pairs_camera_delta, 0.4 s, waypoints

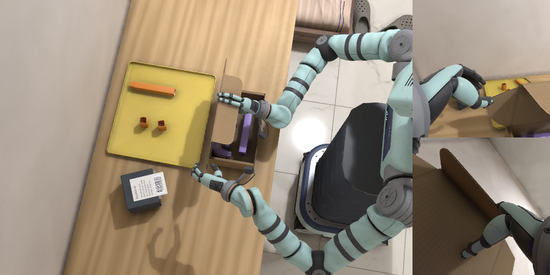R 56 -109 1718, -96 -9 27, -23 -33 -92, 81, tips 13 -10 103, 18 94 102, 3 94 105. L -3 88 1618, -21 -49 85, 97 0 24, 30, tips 13 -18 104, 18 -61 105, 3 -61 105. Base. Camera 2567, -2 -30 -95

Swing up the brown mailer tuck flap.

R: position x=+2 y=-2 z=-8 rotation rx=-1.1 ry=+7.0 rz=-2.3 thumb thumb_x=+0 thumb_y=+0 thumb_z=+0 index index_x=+0 index_y=-8 index_z=+3 middle middle_x=+0 middle_y=-6 middle_z=+1 | L: position x=-2 y=+1 z=+2 rotation rx=+0.0 ry=+0.1 rz=+0.0 grip=+1 thumb thumb_x=+0 thumb_y=+0 thumb_z=+0 index index_x=+0 index_y=+0 index_z=+0 middle middle_x=+0 middle_y=+0 middle_z=+0 | base forward=+0 left=+0 turn_left=+0.0
